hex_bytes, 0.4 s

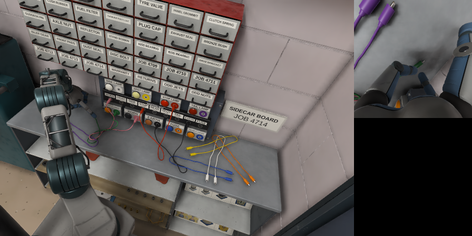R -422 906 938, 14 94 31, 56 -33 76, 11, tips 0 3 150, 124 0 137, 0 33 157, -124 0 137. Base. Camera 1644, 10 70 71, 99 -14 0

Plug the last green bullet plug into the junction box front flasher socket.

8178108357F67E67F6E358008008008008008008008457FE800800800800800800
